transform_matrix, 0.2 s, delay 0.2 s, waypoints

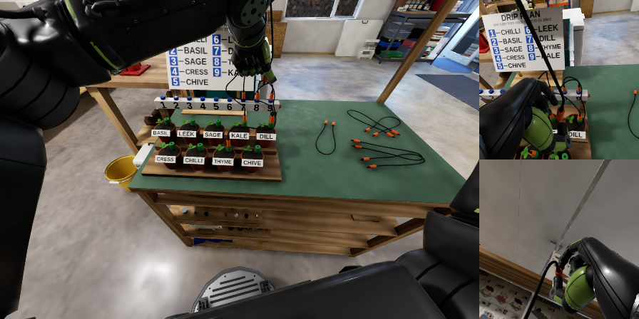R 558 -200 795, 100 0 1, -1 0 100, 2, tips 18 34 106, 20 56 108, 6 45 63, -10 43 56, -22 42 51. L 517 -178 322, 5 -48 -88, -99 -12 1, 20, tips 17 -23 107, 17 -71 108, 7 -43 74, -10 -40 66, -21 -39 59. Base. Camera 100 -18 492, 65 -14 -74, -21 -98 0
right matrix: -0.004 -0.005 1.000 0.558 1.000 0.003 0.004 -0.200 -0.003 1.000 0.005 0.795; gripper: 0.002; thumb: 0.018 0.034 0.106; index: 0.020 0.056 0.108; middle: 0.006 0.045 0.063; ring: -0.010 0.043 0.056; little: -0.022 0.042 0.051
left matrix: 0.113 -0.992 0.051 0.517 -0.871 -0.123 -0.475 -0.178 0.478 0.009 -0.878 0.322; gripper: 0.020; thumb: 0.017 -0.023 0.107; index: 0.017 -0.071 0.108; middle: 0.007 -0.043 0.074; ring: -0.010 -0.040 0.066; little: -0.021 -0.039 0.059
base: 0.000 0.000 0.000

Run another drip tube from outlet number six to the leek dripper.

right matrix: -0.001 0.004 1.000 0.559 1.000 -0.002 0.001 -0.201 0.002 1.000 -0.004 0.795; gripper: 0.000; thumb: 0.018 0.039 0.104; index: 0.021 0.047 0.102; ring: -0.010 0.042 0.056; little: -0.021 0.041 0.051
left matrix: 0.121 -0.992 0.044 0.516 -0.872 -0.127 -0.473 -0.180 0.475 0.019 -0.880 0.322; little: -0.021 -0.040 0.059
